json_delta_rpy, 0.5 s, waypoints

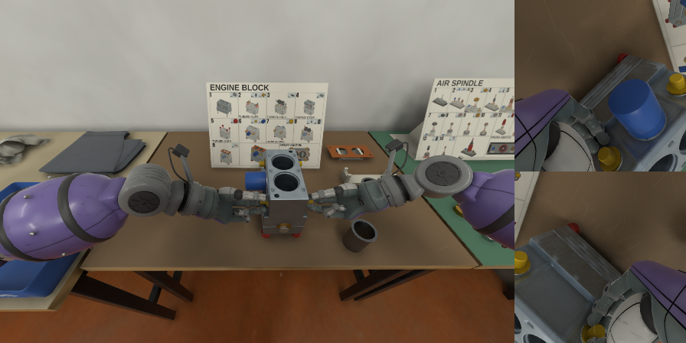R 415 -125 941, -4 100 0, 17 1 -98, 12, tips 15 32 124, 24 57 124, 6 59 125, -10 43 56. L 407 -9 942, 1 -100 -2, -25 -2 97, 37, tips 15 -20 124, 24 -73 125, 6 -71 126, -10 -40 66. Base. Head 0 45. Camera 181 1 1265, 71 0 -71, 0 -100 0

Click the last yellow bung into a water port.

{"right": {"position": {"x": -0.4, "y": 1.5, "z": -0.2}, "rotation": {"roll": 0.2, "pitch": 0.1, "yaw": 0.2}, "grip": 0.39, "thumb": {"thumb_x": 0.0, "thumb_y": -9.9, "thumb_z": 0.0}, "index": {"index_x": -0.1, "index_y": 15.6, "index_z": 1.0}, "middle": {"middle_x": 0.0, "middle_y": 15.3, "middle_z": 1.0}, "ring": {"ring_x": 0.0, "ring_y": -2.1, "ring_z": 9.6}}, "left": {"position": {"x": 0.3, "y": -6.2, "z": -2.3}, "rotation": {"roll": -0.9, "pitch": 0.0, "yaw": -0.1}, "grip": 0.49, "thumb": {"thumb_x": 0.2, "thumb_y": -0.5, "thumb_z": 0.0}, "index": {"index_x": 0.0, "index_y": 0.6, "index_z": 0.0}, "middle": {"middle_x": 0.1, "middle_y": -21.6, "middle_z": 1.6}, "ring": {"ring_x": 0.0, "ring_y": 0.0, "ring_z": 0.1}}, "base": {"forward": 0.0, "left": -0.1, "turn_left": 0.0}, "head": {"pan": 0.0, "tilt": -0.1}}
